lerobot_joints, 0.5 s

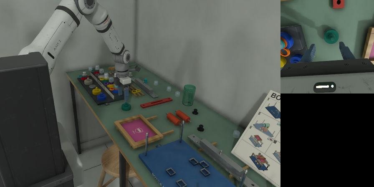R joints 63 42 100 -2 36 31, 309 -500 75, 0 -4 -100, -100 4 0, 66. Torso joints 527. Base. Camera -635 5 631, 75 -49 -45, -53 -85 3
{"j1.pos": 63.1, "j2.pos": 42.1, "j3.pos": 100.4, "j4.pos": -1.9, "j5.pos": 35.7, "j6.pos": 30.5, "grip.pos": 60, "t1.pos": 527.2, "forward.pos": 0.0, "left.pos": 0.0, "turn_left.pos": 0.0}

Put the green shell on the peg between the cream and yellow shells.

{"j1.pos": 65.4, "j2.pos": 44.1, "j3.pos": 99.0, "j4.pos": -0.2, "j5.pos": 36.7, "j6.pos": 26.9, "grip.pos": 60, "t1.pos": 527.2, "forward.pos": -0.3, "left.pos": 0.0, "turn_left.pos": 0.0}
